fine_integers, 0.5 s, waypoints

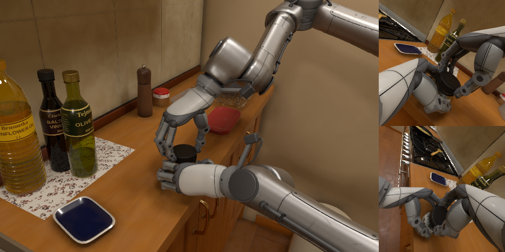R 650 -388 79, -1 -1 -100, 99 10 -1, 52, tips 13 14 134, 25 80 135, 7 83 135, -11 76 131. L 649 -393 39, -5 -91 -40, -100 6 1, 62, tips 12 -9 134, 25 -85 136, 7 -90 135, -12 -88 131. Camera 832 134 429, -31 -84 -46, -95 32 5
64999,-38773,7947,-21009,-23307,176,5183,1254,1364,13382,2532,7995,13539,682,8339,13517,-1115,7607,13129,64898,-39324,3875,14606,-15366,9428,6183,1185,-944,13383,2536,-8497,13569,658,-8997,13547,-1153,-8843,13137

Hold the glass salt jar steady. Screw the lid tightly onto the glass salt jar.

65490,-39126,7773,-29827,-9944,20,3695,1253,5371,12302,2304,5675,12889,665,7094,13147,-1079,7020,13024,64914,-39309,3948,14615,-15361,9468,4703,1589,-5167,12482,2304,-6077,13055,617,-7491,13223,-1115,-8293,13136
